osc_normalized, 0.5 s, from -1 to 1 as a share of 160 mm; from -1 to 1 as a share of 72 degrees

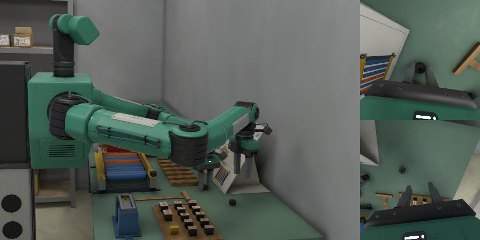R 646 -237 150, 0 0 -100, 31 -95 0, 44. L 592 14 18, 0 0 -100, -95 -31 0, 27. Base. Camera 106 -1600 600, 22 96 -19, 97 -22 3

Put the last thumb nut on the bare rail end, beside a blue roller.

[-0.002, 0.187, -0.023, 0.000, 0.000, 0.000, 0.19, -0.028, 0.062, 0.482, -0.002, -0.001, 0.120, 1.00, 0.000, 0.000, 0.000]
